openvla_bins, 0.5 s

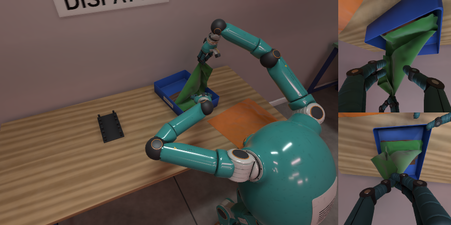R 194 -292 1180, -17 48 86, -83 40 -38, 0, tips 0 -5 146, 12 0 145, -12 6 148. L 179 -95 1174, 5 -31 95, -100 -5 3, 35, tips 0 27 145, 12 -25 146, -12 -25 146. Base. Camera 977, 1 -69 -72

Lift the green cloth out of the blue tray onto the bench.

128 128 128 128 128 128 0 128 128 128 128 128 128 128 128 128 151 108 140 130 101 100 50 128 126 128 128 129 128 128 130 128 128 128 128
